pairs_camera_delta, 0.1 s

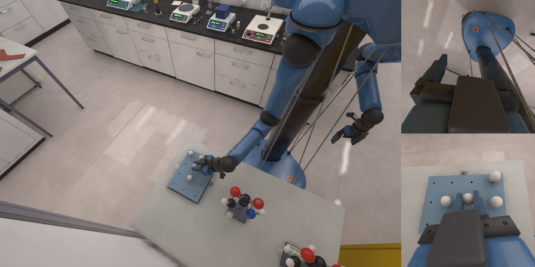R -29 176 994, -68 16 71, 32 -81 49, 26. L 795 44 1025, 6 54 84, -99 -7 12, 94. Base. Camera 1002, -6 -53 -84

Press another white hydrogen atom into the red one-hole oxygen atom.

R: position x=+8 y=-10 z=-30 rotation rx=-0.4 ry=-0.2 rz=-1.0 grip=-26 | L: position x=+0 y=+0 z=+0
